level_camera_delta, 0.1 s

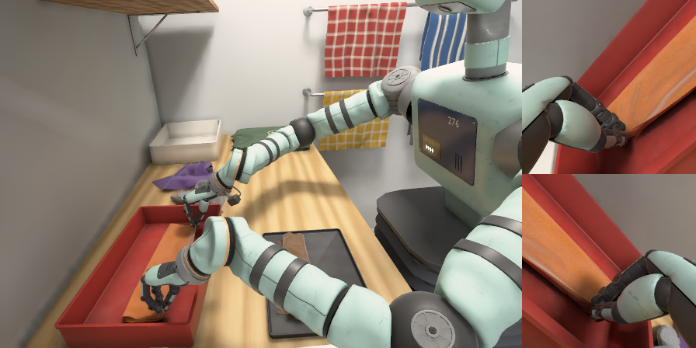R -198 444 664, -23 97 1, -97 -23 3, 0, tips 12 32 106, 19 40 105, 2 39 105. L -206 443 399, -23 97 0, 97 23 -2, 0, tips 11 -32 105, 18 -41 105, 5 -40 105. Base. Camera 1258, -2 43 90, 100 5 0

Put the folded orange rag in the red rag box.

R501503500500500500501t502522492i497488495m502494497 L501503500500500499501t503479492i499513494m500506497
